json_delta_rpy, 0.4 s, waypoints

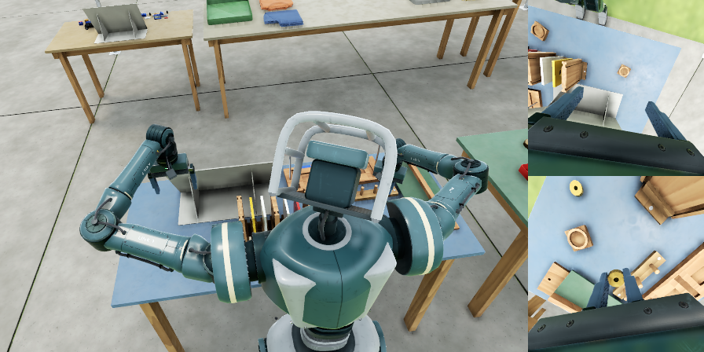R 503 -387 145, 0 0 -100, 60 80 -1, 25. L 430 380 376, 0 0 -100, 0 100 0, 110. Base. Camera -424 159 1203, 72 -6 -69, -13 -99 -5

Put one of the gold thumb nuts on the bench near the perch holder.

{"right": {"position": {"x": 1.0, "y": -1.1, "z": -96.3}, "rotation": {"roll": -0.2, "pitch": -0.3, "yaw": 0.1}, "grip": 0.00}, "left": {"position": {"x": 0.2, "y": 0.1, "z": -0.2}}}
